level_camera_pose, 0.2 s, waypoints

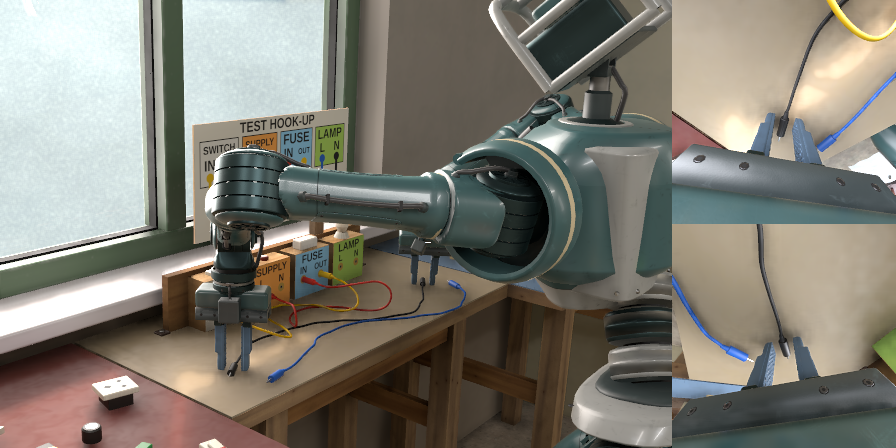R 200 536 1622, 2 95 31, -100 0 7, 26. L -144 537 1180, 0 100 -5, 100 -1 -6, 26. Base. Camera 554, 1 25 97, 100 -3 0
R550634655502595531400500507026 L464634545500600495600499494026 B500500500

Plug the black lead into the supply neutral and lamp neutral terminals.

R550635655502595531400500507026 L464635545500600495600500494026
